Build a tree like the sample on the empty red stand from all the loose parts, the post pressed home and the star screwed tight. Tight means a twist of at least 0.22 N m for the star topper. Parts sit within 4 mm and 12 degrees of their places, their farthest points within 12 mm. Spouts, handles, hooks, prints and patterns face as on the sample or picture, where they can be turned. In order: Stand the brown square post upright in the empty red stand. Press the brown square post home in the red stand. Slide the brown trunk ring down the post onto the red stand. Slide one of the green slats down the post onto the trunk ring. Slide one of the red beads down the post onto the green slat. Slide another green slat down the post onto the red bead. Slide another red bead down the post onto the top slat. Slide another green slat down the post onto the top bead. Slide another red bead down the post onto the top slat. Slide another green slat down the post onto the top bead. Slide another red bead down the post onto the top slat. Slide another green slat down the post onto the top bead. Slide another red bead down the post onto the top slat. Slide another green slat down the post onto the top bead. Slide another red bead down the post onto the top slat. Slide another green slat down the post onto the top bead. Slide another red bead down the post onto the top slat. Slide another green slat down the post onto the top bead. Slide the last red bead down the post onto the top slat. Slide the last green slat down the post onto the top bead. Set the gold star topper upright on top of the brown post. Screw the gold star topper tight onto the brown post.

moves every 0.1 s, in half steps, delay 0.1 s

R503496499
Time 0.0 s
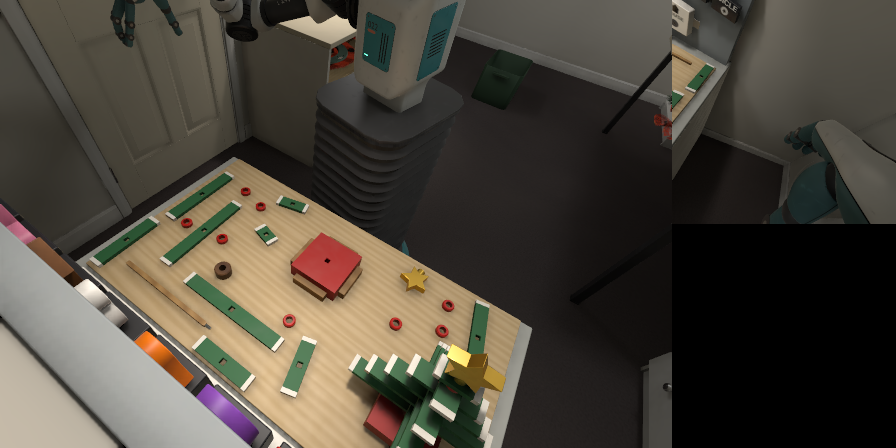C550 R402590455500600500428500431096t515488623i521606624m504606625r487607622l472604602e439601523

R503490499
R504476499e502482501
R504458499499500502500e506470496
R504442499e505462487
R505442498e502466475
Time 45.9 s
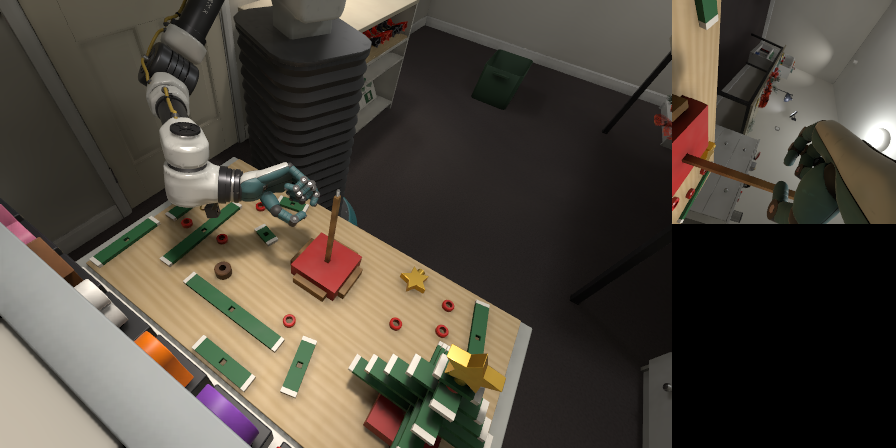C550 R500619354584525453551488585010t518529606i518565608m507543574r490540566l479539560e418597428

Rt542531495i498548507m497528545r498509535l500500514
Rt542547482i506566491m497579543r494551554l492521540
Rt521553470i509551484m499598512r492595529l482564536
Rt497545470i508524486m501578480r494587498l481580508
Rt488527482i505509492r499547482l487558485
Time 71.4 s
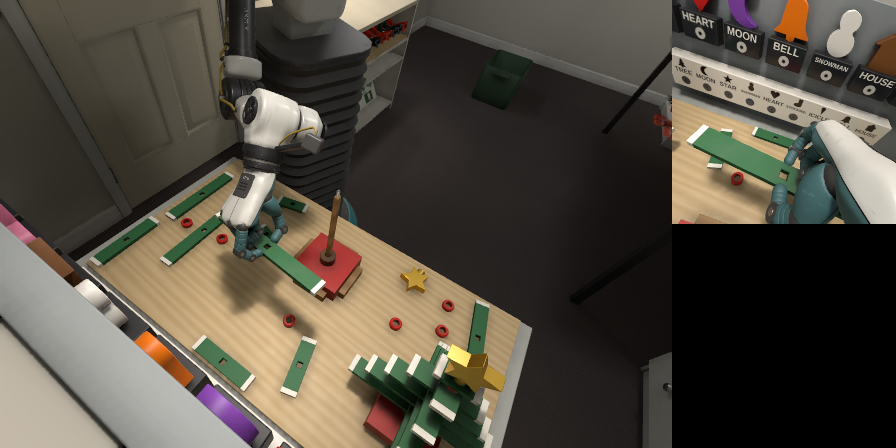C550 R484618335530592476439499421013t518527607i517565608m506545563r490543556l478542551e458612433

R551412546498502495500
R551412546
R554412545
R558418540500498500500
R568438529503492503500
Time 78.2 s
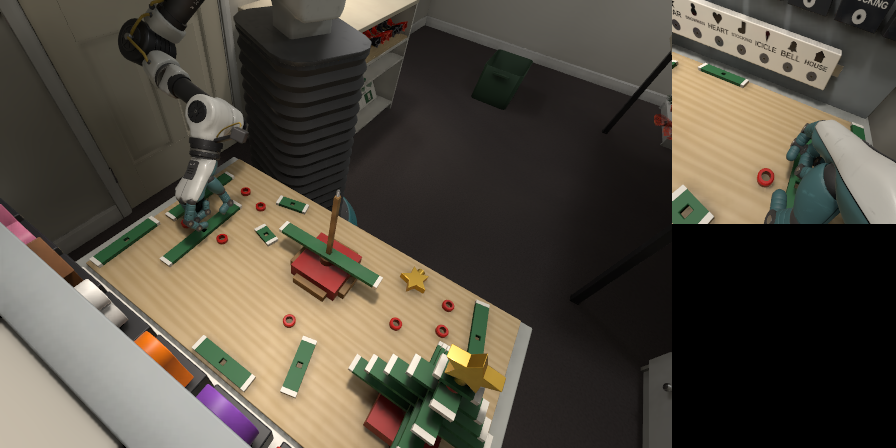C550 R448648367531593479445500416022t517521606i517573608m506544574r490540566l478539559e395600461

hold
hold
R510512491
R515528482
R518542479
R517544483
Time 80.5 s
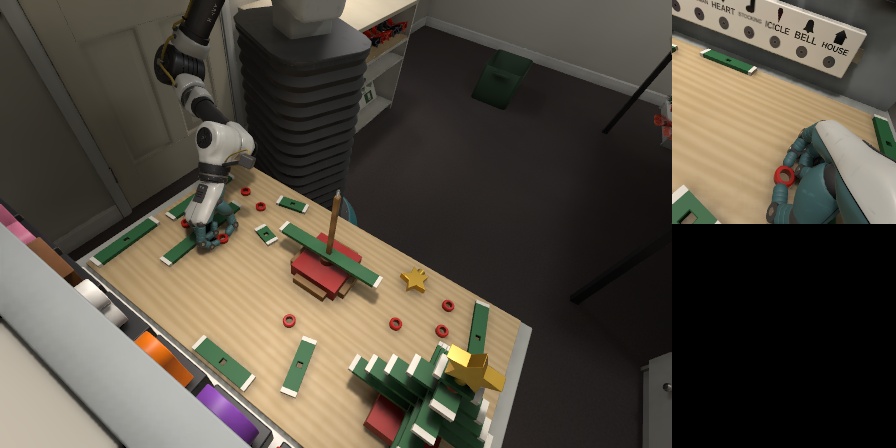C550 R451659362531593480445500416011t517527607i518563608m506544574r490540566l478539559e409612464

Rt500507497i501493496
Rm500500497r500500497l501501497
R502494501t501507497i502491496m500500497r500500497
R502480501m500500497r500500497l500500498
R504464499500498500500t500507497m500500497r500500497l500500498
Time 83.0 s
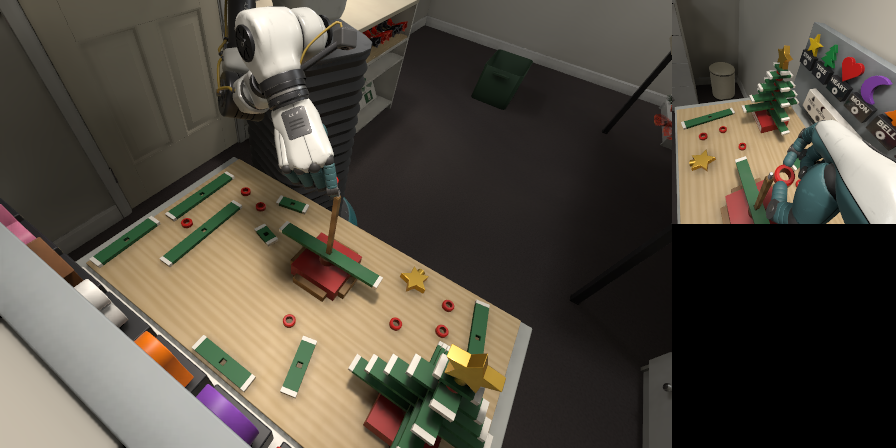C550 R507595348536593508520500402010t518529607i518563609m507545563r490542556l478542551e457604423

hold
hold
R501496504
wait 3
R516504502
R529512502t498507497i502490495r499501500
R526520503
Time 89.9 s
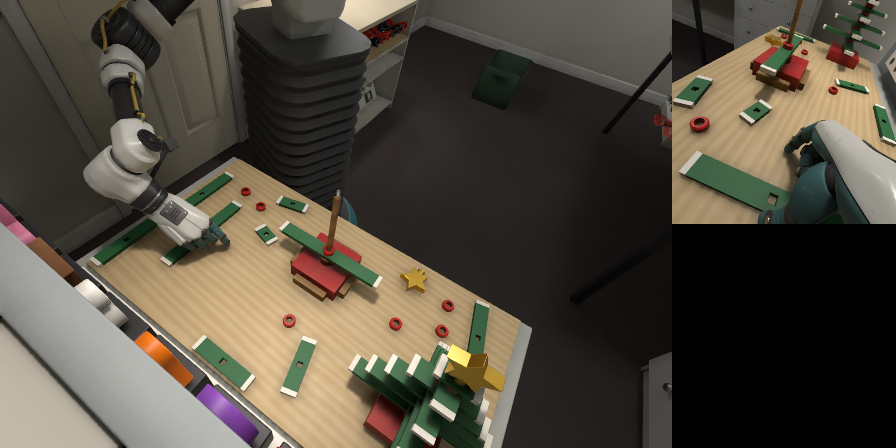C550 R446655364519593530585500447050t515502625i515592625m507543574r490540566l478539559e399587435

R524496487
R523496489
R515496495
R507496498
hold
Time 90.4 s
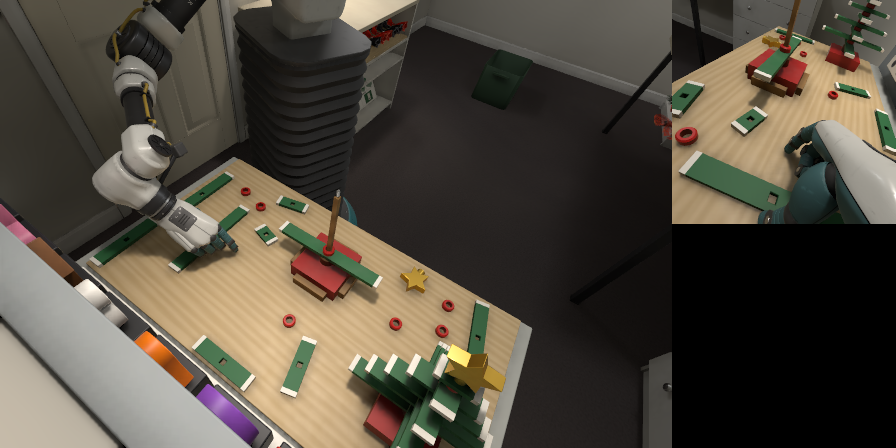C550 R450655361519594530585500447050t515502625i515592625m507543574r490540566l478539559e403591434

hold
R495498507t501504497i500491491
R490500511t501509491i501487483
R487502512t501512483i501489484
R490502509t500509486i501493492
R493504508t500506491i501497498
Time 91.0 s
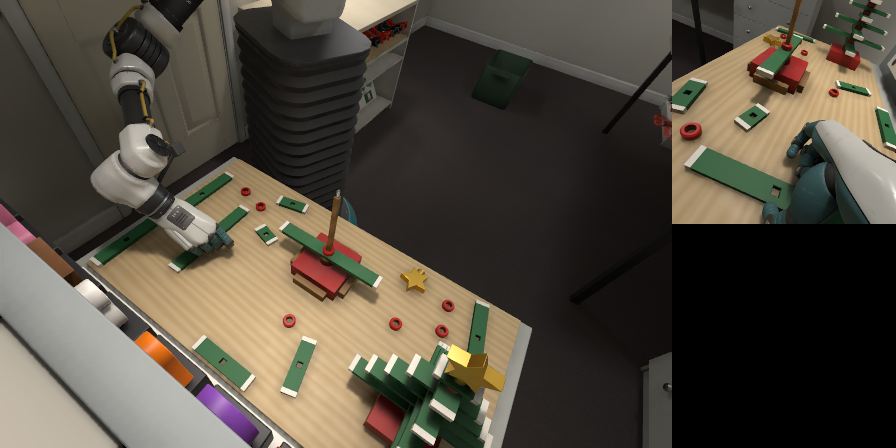C550 R448656363519594530585500447031t517514612i516577608m507543574r490540566l478539559e401589435

R493506508i500498500
R493508508t500503499
R493508508i500497499
R495506509500498500500i500499500
R495506507
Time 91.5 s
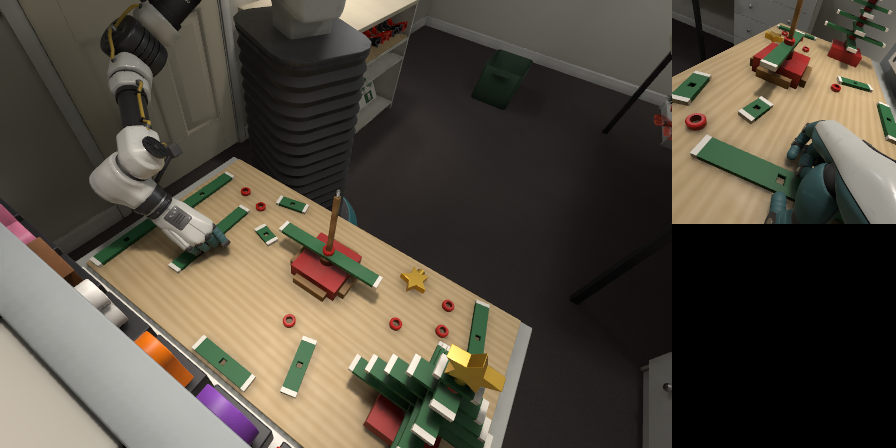C550 R446659364519594530585500447024t516519607i517573607m507543574r490540566l478539559e400589436

Ri500501500
hold
R501496503
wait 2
Rt501505500i501495500
hold
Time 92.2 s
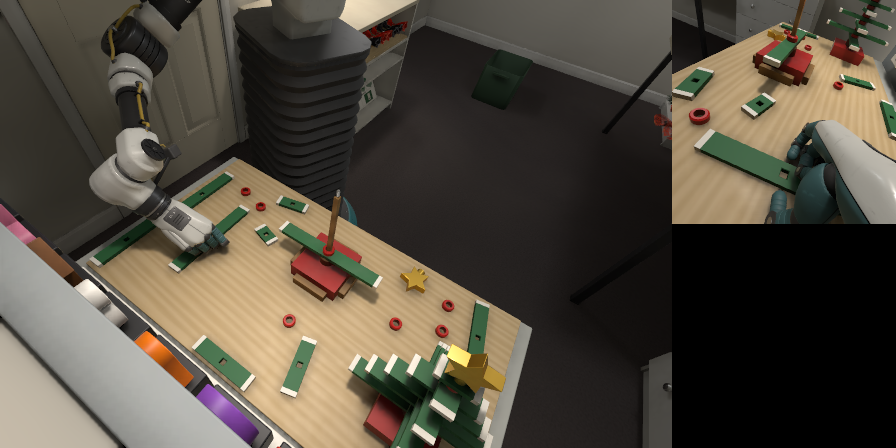C550 R445660365519594530585500447022t516521607i517573607m507543574r490540566l478539559e400590436

Ri501495500
Rt500502500i500495501
Rt500502500i500495501
Rt500502500i500495500
Rt500500499i500498499
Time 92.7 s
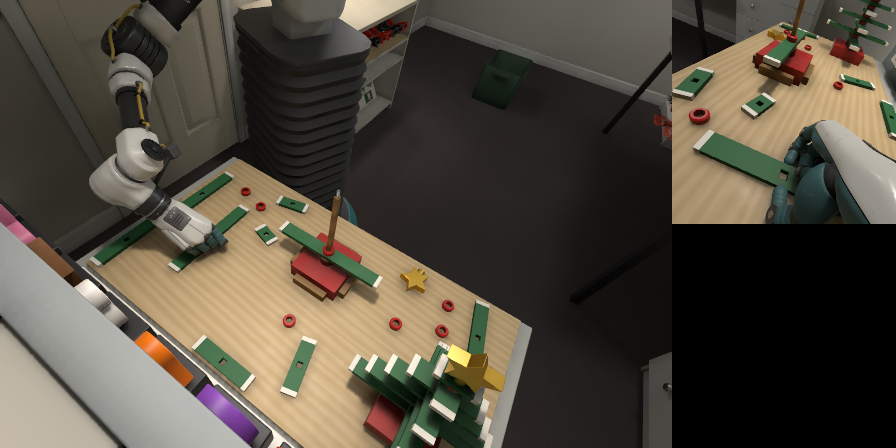C550 R445659365519594530585500447014t517525607i517565609m507543574r490540566l478539559e400590436

Rt500505498i501495497m500500498r500500498l501500499
Rt501509496i502491495m500500497r500500497l501500497
Rt501511496i502490495m500500497r500500497
Rt501512496i502487495m500500497r500500497l501500497
R501494503i502487494m500500497r500500497
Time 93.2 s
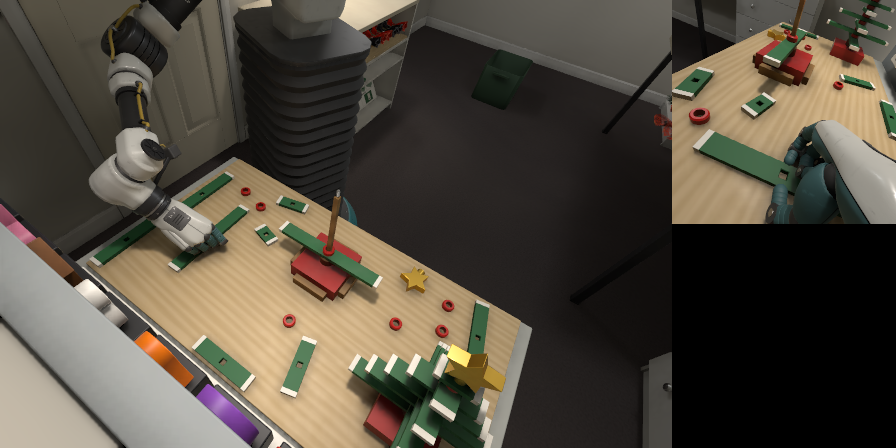C550 R445659365519594530585500447013t517526607i518565608m507543570r490540562l479539556e400590436

R501486503m500500497r500500497l501501498
R502474501t501512495m500500497r500501497l500500498
R512454496
R527432489501498503500m500500497r500501497l500501498
R545418480
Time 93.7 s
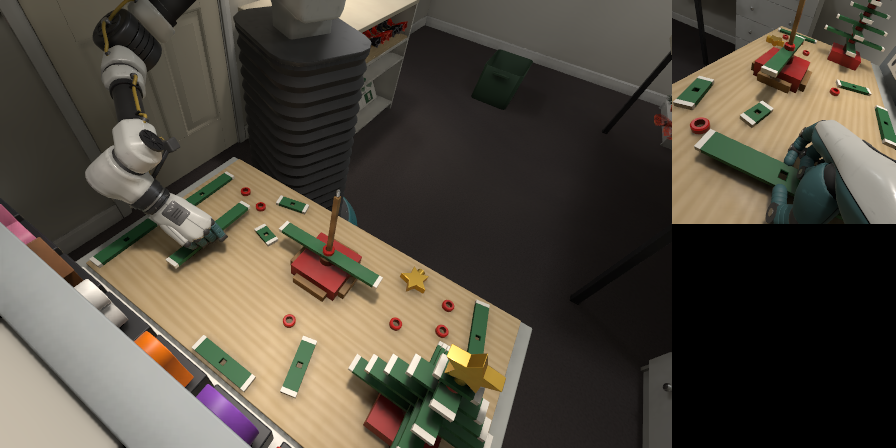C550 R447651364518593531585501448013t517526607i517565608m507544566r490541558l479540553e398585435

R561416471501498503500
R572418471501498503500m500501498r500501499l500501499
R579418471
R579420475
R580420478r499501499
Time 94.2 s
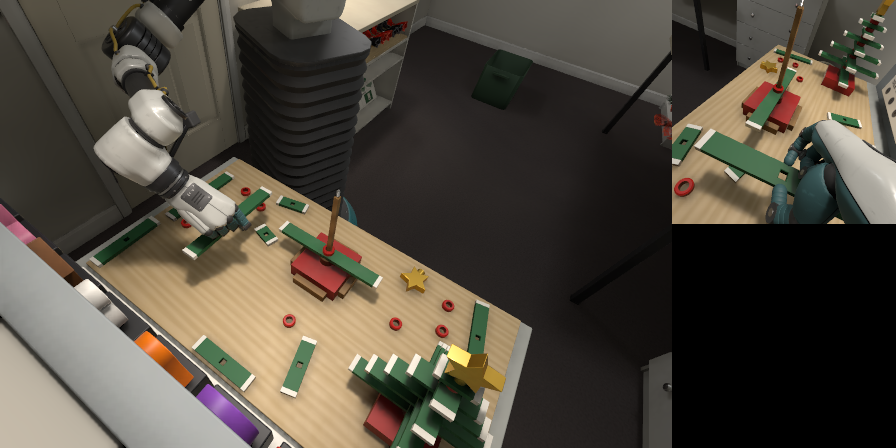C550 R464631356516594531586503449013t517526607i517565608m507545563r490542556l478541551e408588427

R579418482
R577416481499500502500
R576416485
R575414487498502499500
R574416488
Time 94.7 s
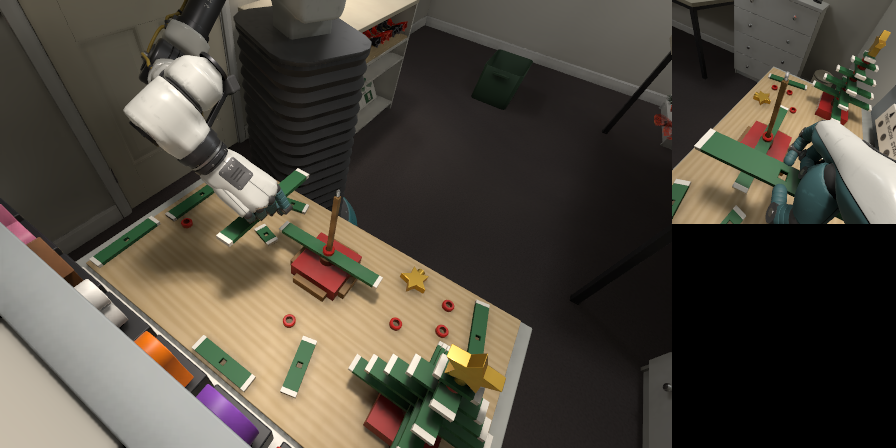C550 R484611352515594531586503448013t517526607i517565608m507545563r490543556l478541551e427592418

R574416490499502497500
R579424492499504497500
R584436492499504497500
R579458494499504497500
R564482500
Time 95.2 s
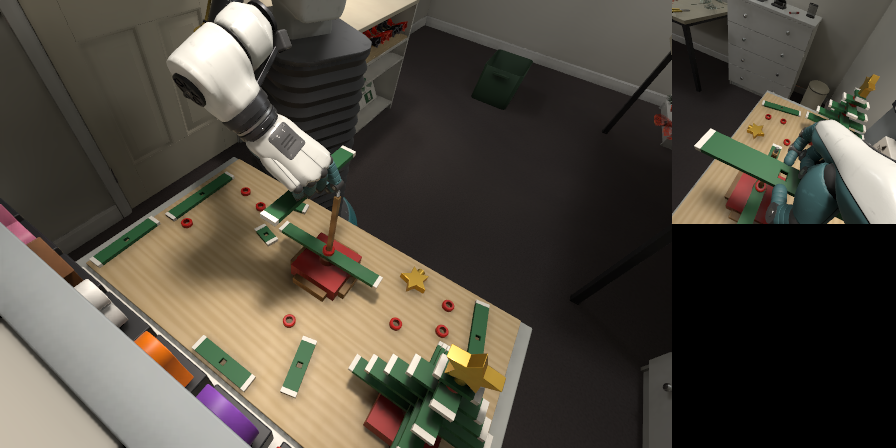C550 R504594349518594530584501446013t517526607i517565608m507545563r490543556l478541551e450589411

R541498504
R519500505
hold
hold
R505506498503498503500
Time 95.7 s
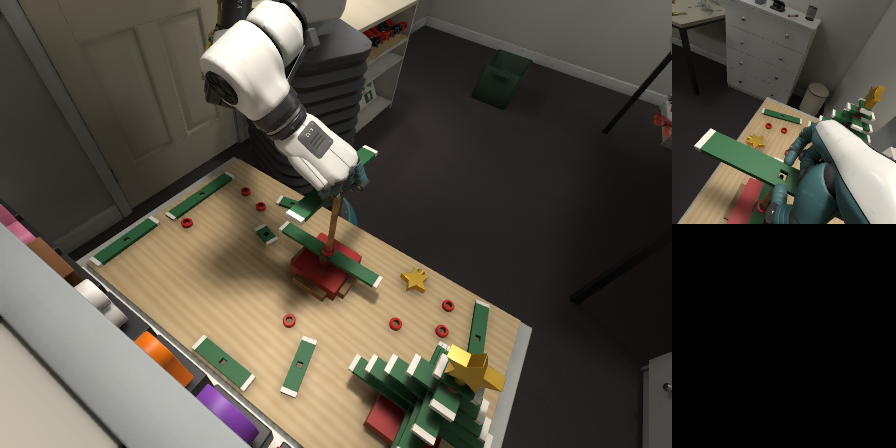C550 R509595349519594530584501446013t517526607i517565608m507545563r490543556l478541551e455590411

R511516493504496506500
R512522496504498506500
R504522499
R499522504
R499524504
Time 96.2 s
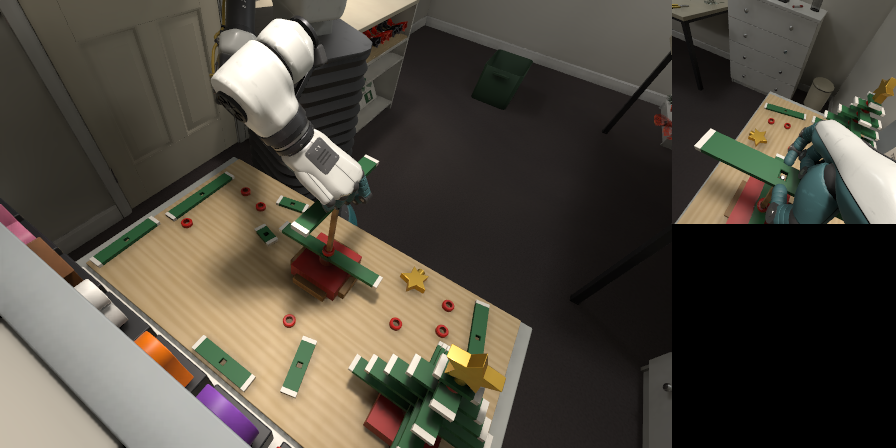C550 R510600348515593532585505447013t517526607i517565608m507545563r490543556l478541551e459590411

R499532504
R501544503
R501566503
R501582503
R501592504
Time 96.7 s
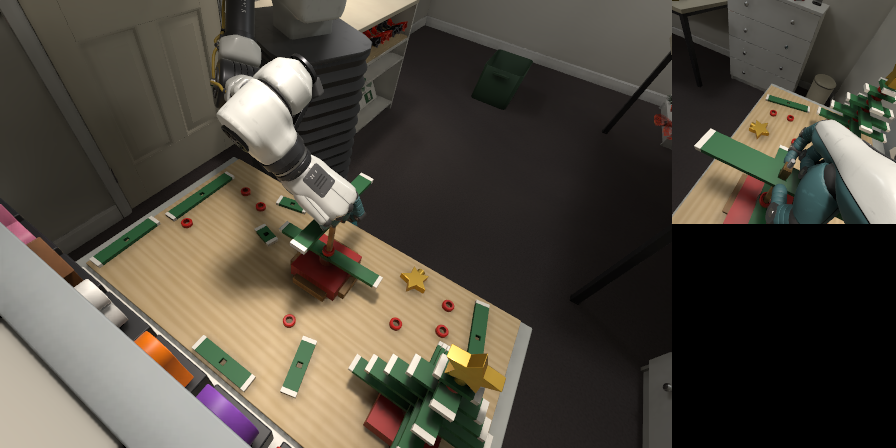C550 R510615348515593533585505447013t517526607i517565608m507545563r490543556l478541551e458595415

R501594504t500512494
R501594504
R499588502
R499562502
R501534504
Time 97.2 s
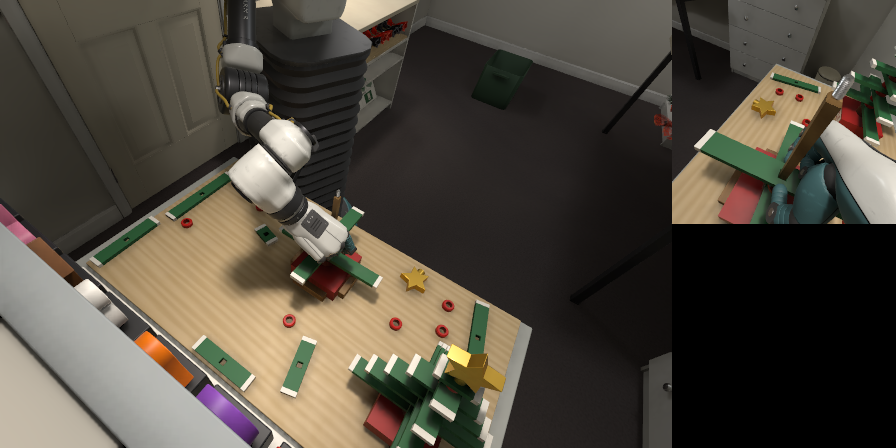C550 R510638348515593533585505447013t517527607i517565608m507545563r490543556l478541551e459600419

hold
R501498503
hold
hold
hold
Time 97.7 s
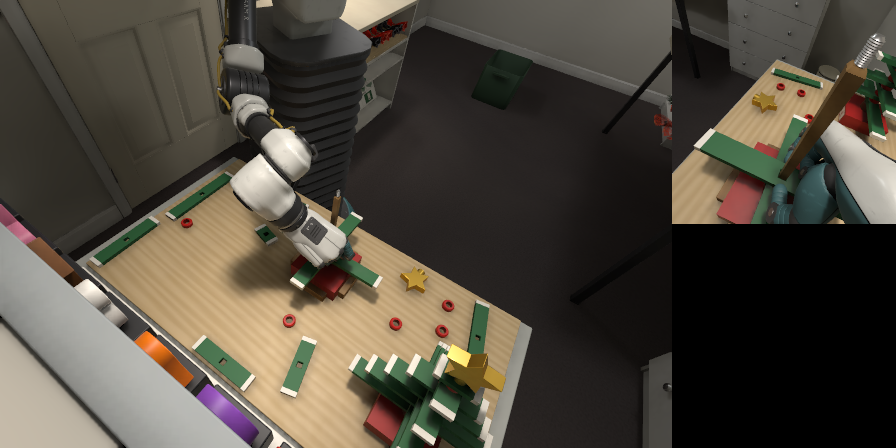C550 R510639348515593532585505447013t517527607i517565608m507545563r490543556l478541551e459600420

Rt500506497i501493497
Rt500499500i500499500
Rt500498500i500502500
Rt499495500i499504500
Rt499493501i499508500m500499503r500499502l500499502
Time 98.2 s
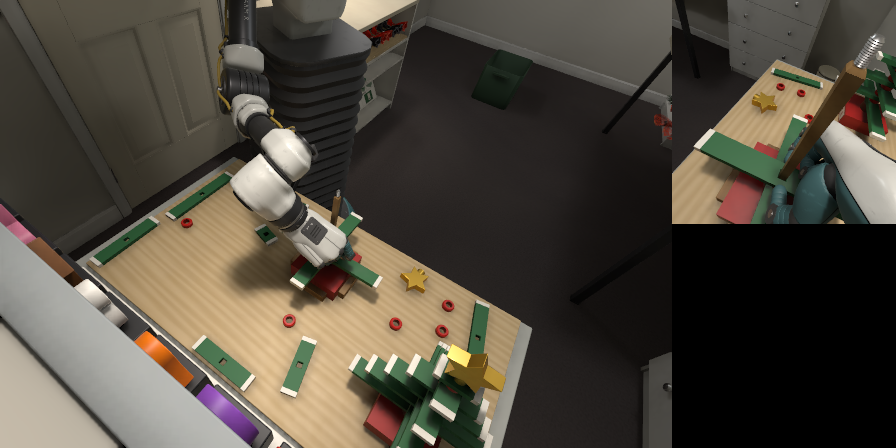C550 R510639348515593532584505447017t517524607i517567608m507545563r490543556l478541551e459600420

Rt499496499i499507499m500499506r501497503l501497503
Rt500500499i500503499m500500506r500498506l501498505
Rm500500506r500499504
Rm500500505l500500502
R499496502m500500504r500500502l500500502
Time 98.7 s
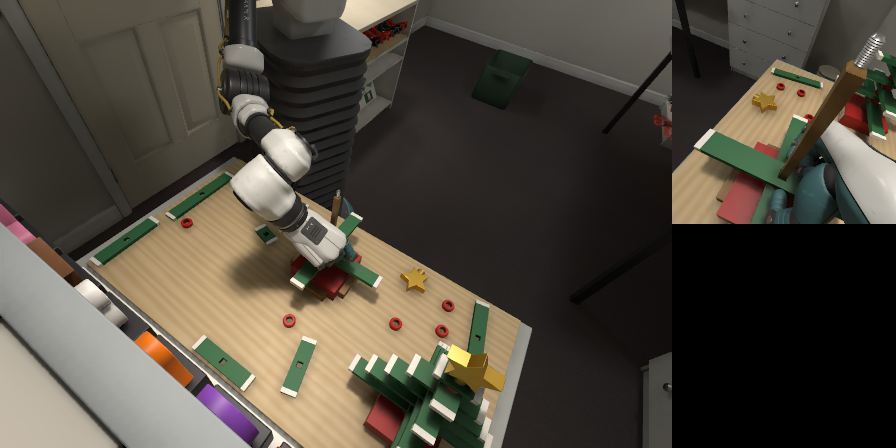C550 R511639348515593532584505447022t517521607i517573608m507543572r490540562l479539556e459600420

R494488494r500500502
R487474483r500500502l501500502
R479462469497502501500r500500502
R474458461496506501500r500500502l500500502
R465462456492514504500
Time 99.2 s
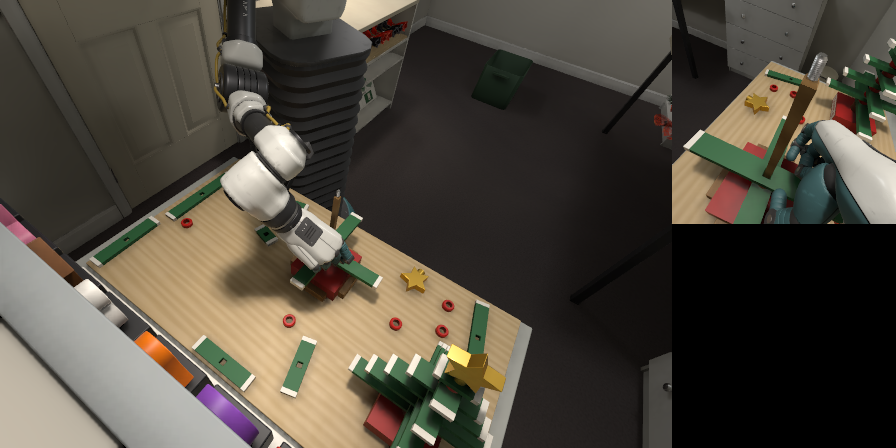C550 R507634342515594531584504445022t517521607i517573608m507544574r490540565l479539559e458595415

R461472456487524506500
R454482456481530510500
R449490458481532512500
R448506462481532512500
R450526461479532512500
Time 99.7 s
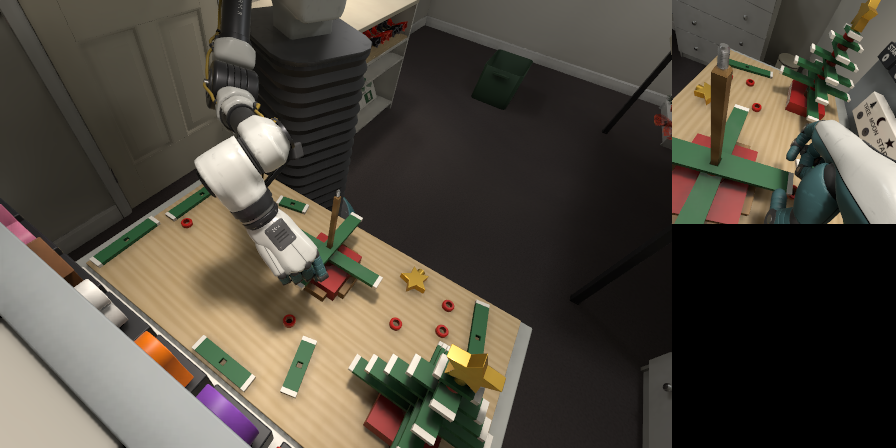C550 R495631329513598514567501426022t517521607i517573608m507544574r490540566l478539560e453596416

R460548469482534508500
R474560478486536503500
R485558488491536497500
R494542494495536490500
R498524495501536485500
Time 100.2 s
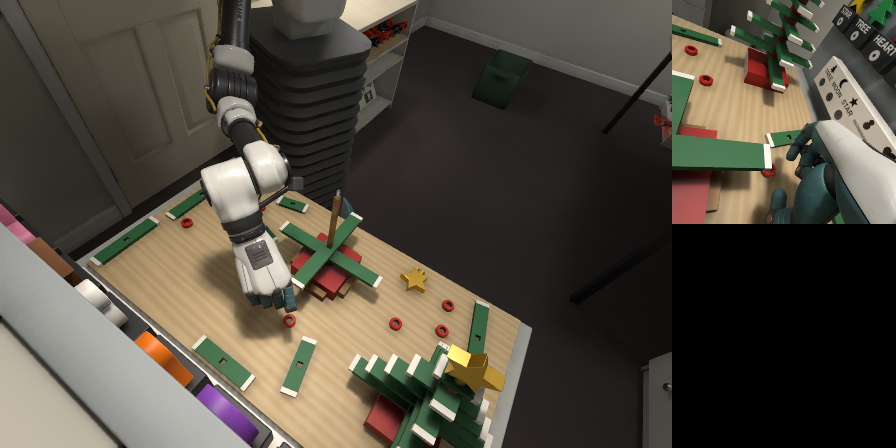C550 R488644322515599500541494409022t517521607i517573608m507544574r490540566l478539560e452603422

R498512493504536484500
R500506489506536483500
R500502489506534483500
R499500491506532483500
R498500495508532484500
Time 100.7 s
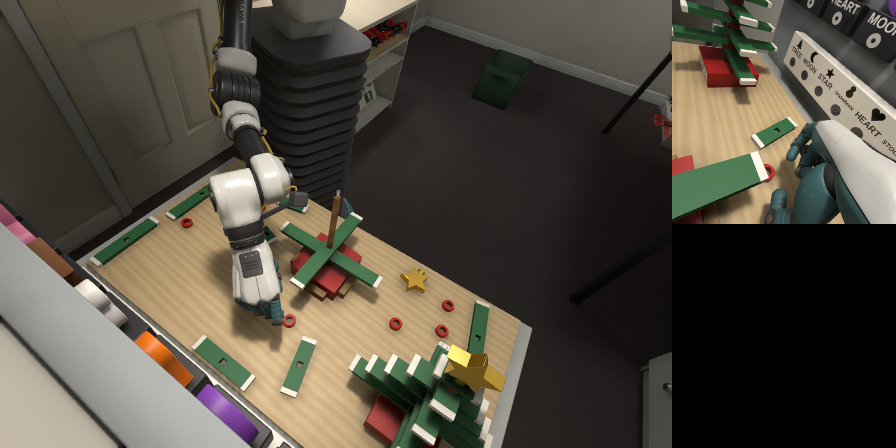C550 R488647319529596499511495401022t517521607i517573608m507544574r490540566l478539560e453604423

R497500497507528486500
R498498499507522488500
R499496502505514493500
hold
R501496503
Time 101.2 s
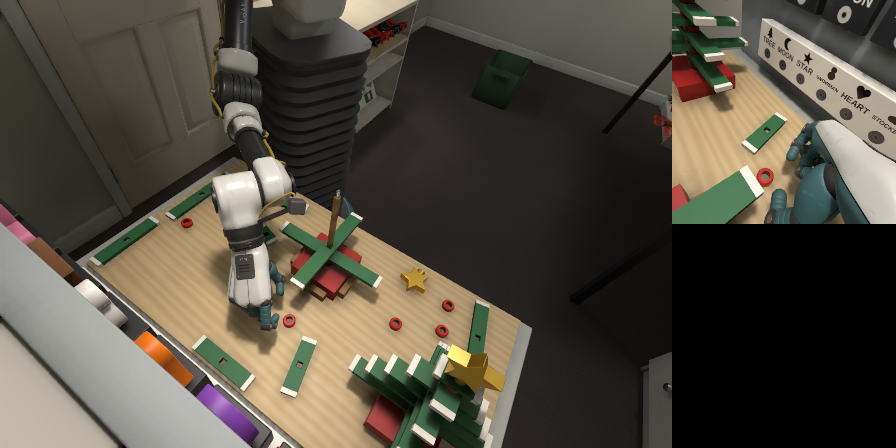C550 R488647319537593498494500400022t517521607i517573608m507544574r490540566l478539560e454604423

R501496503498500499500
hold
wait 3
R499494502
hold
hold
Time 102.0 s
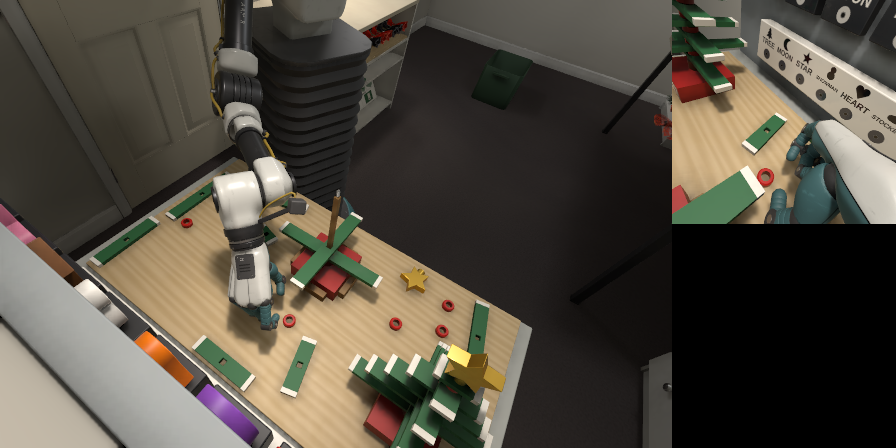C550 R488647318537593497494500400022t517521607i517573608m507544574r490540566l478539560e454604424

hold
R508512503
R515530499
R523544495
R524544494
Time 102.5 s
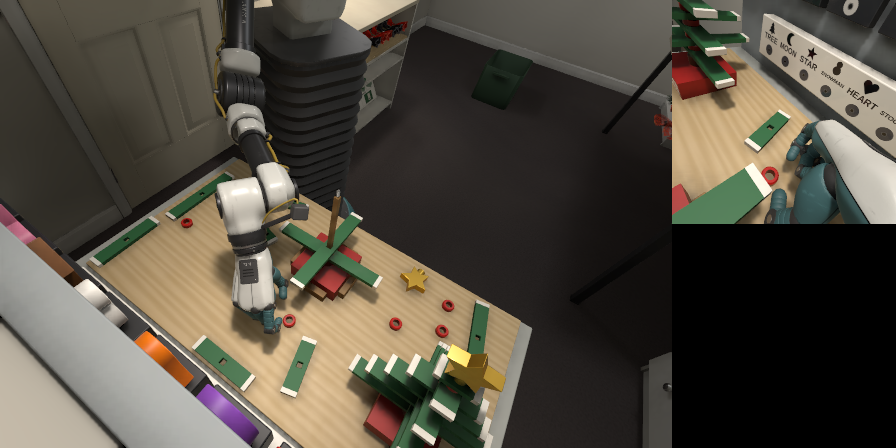C550 R491653318537593498494500400022t517521607i517573608m507544574r490540566l478539560e457603423

R518536496
R509524499
R504510501500500500500
R501500503
hold
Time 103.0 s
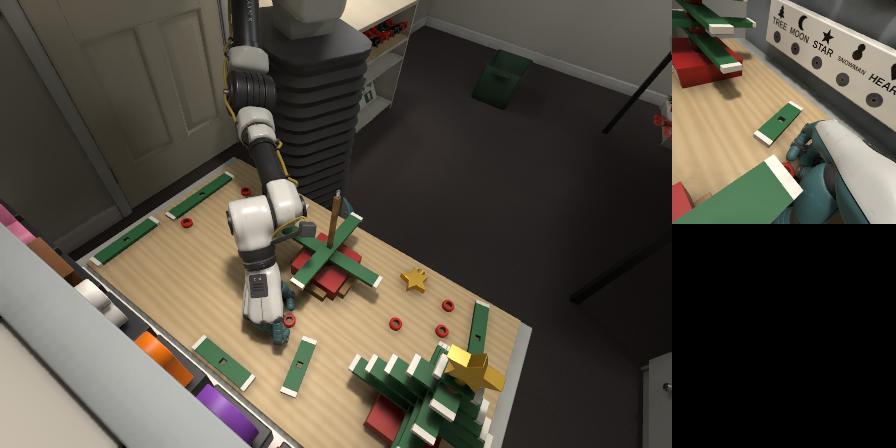C550 R493659317537593498494500400022t517521607i517573608m507544574r490540566l478539560e462601421

hold
Rt500505500i500495500
hold
Ri501495500
Ri501495500
Rt501501500i501495500
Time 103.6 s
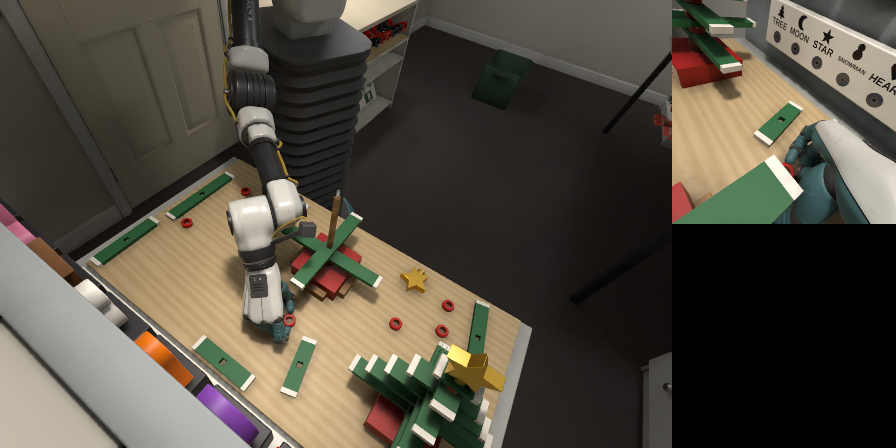C550 R493659317537593498494500400013t517526607i518566608m507544574r490540566l478539560e462601421

Rt500502500i500495500
Rt500503500i500495500
Rt500500499i500499499
Rt501503498i501497498m500500499r500500499l501501498
Rt501506497i501494497m500500497r500500497
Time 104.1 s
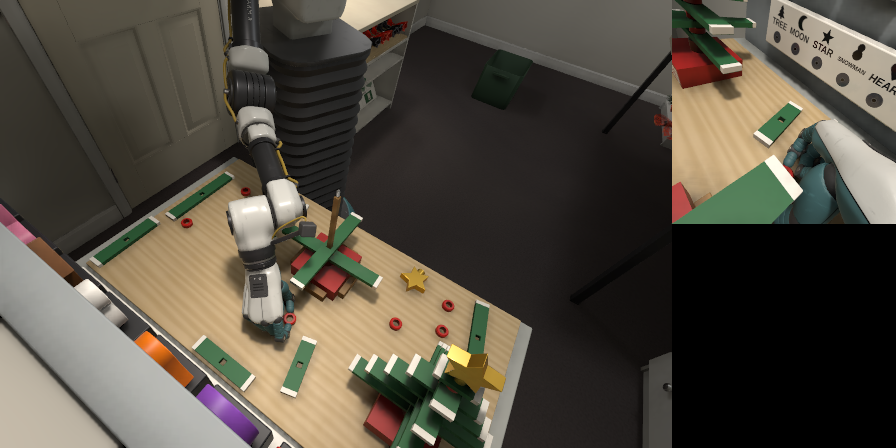C550 R493659317537593498494500400011t517527606i518562607m507544573r490540565l479539559e462601421

Rt500507497i501494497l501500497
R499494502t500507497i501491496m500500497r500500497l501500497
R499484504m500500497r500500497
R495468507m500500497r500500497l500500498
R484450514497502501500m500500497r500500497l500500498
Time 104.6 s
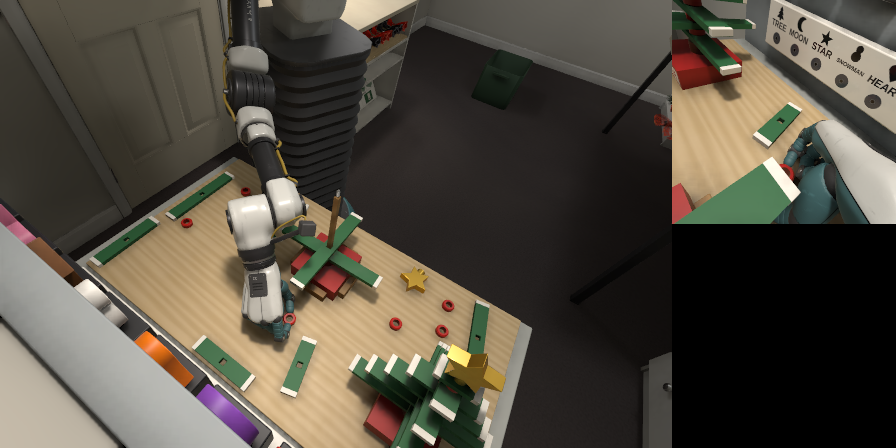C550 R493657317537593498494500400009t518529607i518563608m507544568r490540561l479539555e461602422

R467432522492506504500
R462416529490510505500m500500497r500501497l500501498
R476398532489512507500
R505390534492512505500m500500497l500501498
R536390536494512504500
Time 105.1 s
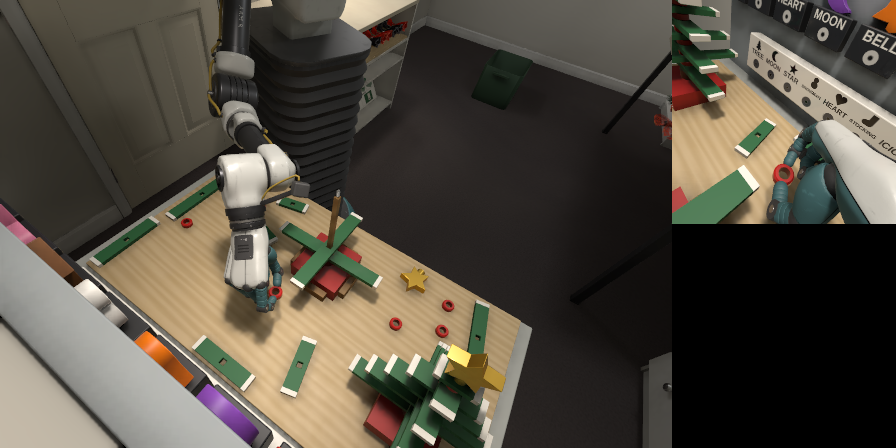C550 R487636323533594488486492401009t518529607i518563608m507544564r490541557l478541552e450609429

R554398545496514501500m500501498r500501499l500501499
R554402556499514497500
R544404567503514497500
R534404572506512496500r499502499
R531406573508512495500
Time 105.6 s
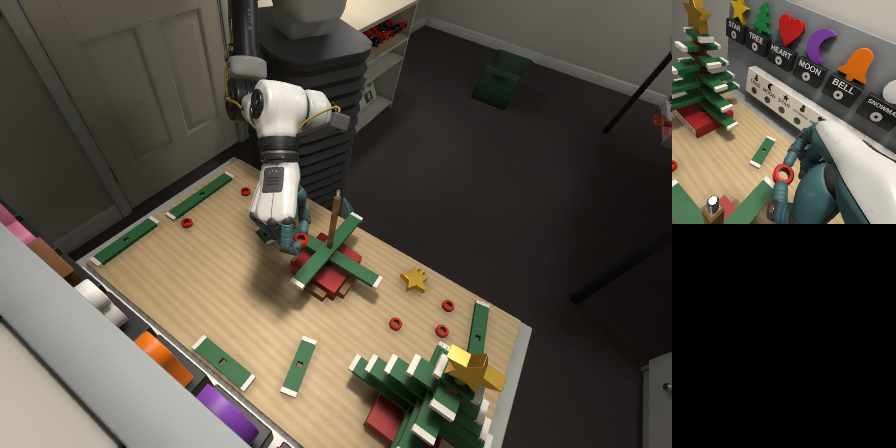C550 R497612337532593483474492404010t518529607i518563608m507545562r490542556l478542551e461611432

R536410570510510495500
R542420560510506495500
R543440545508502495500
R535460527
R517480512504500499500
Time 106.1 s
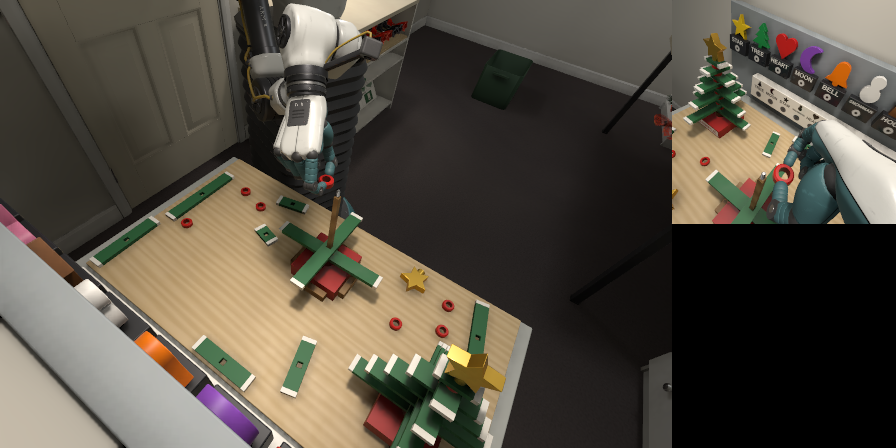C550 R506595350535593487469499405010t518529607i518563608m507545562r490543556l478542551e476608432

hold
hold
hold
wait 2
R503498503
R503498503
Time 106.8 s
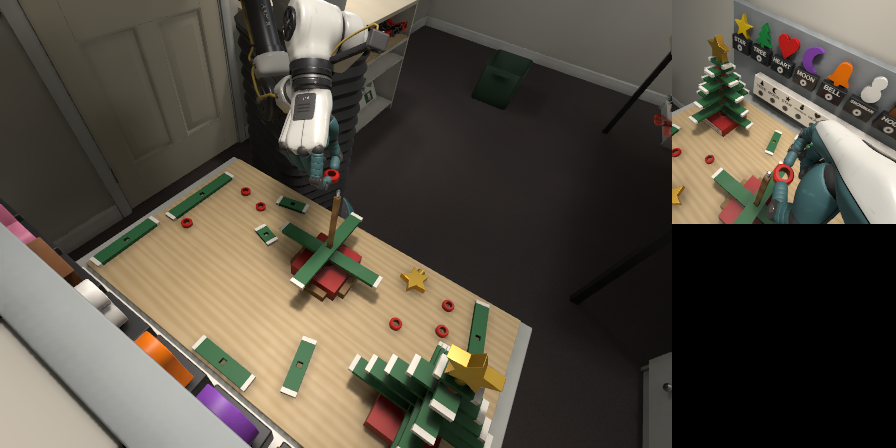C550 R507594350535593489469500405010t518529607i518563608m507545562r490543556l478542551e477607432

hold
hold
R510498497
R518502492
R520508490
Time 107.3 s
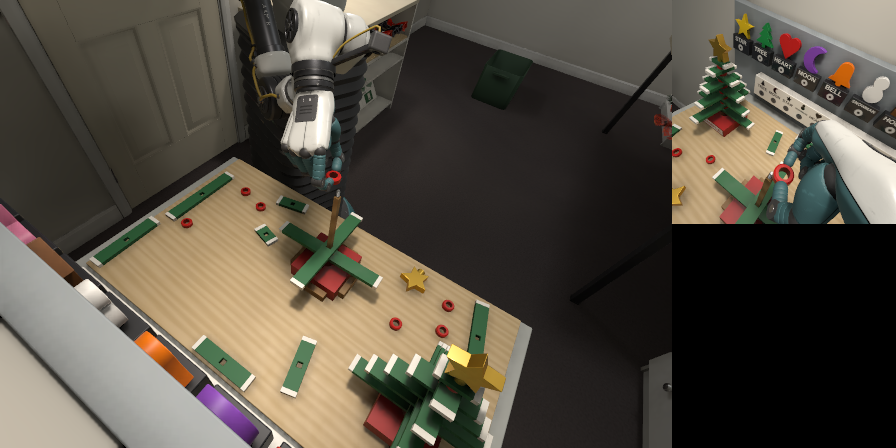C550 R509595349535593489469500405010t518529607i518563608m507545562r490543556l478542551e479606432

R515514495
R507518498t499506497
R502520501
R501520503
R501524504
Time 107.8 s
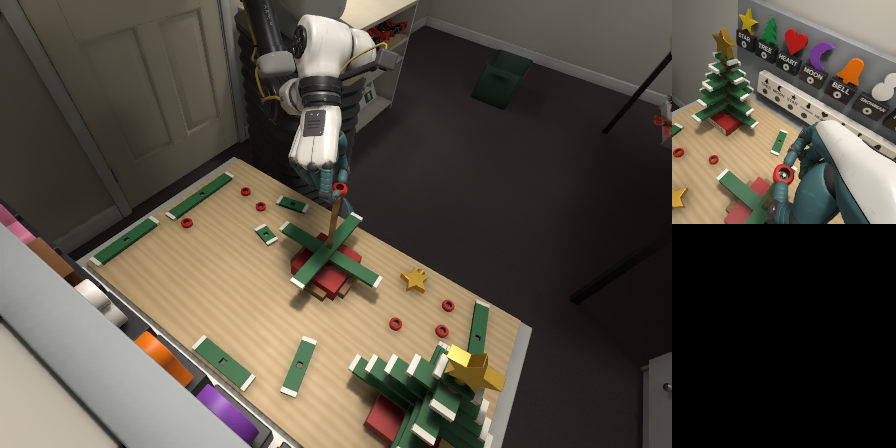C550 R511600348535593489469500405010t517529607i518563608m507545562r490543556l478542551e479608434

R501534504
R501544503
R501564503
R501578503
R501586504
